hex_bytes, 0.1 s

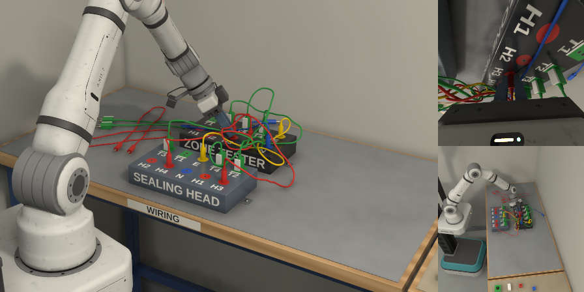R 43 735 1623, 55 83 -1, 0 1 100, 11. Base. Camera 805, 1 43 90, 100 -2 0

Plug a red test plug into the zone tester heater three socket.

80780080A800800800C27800800800
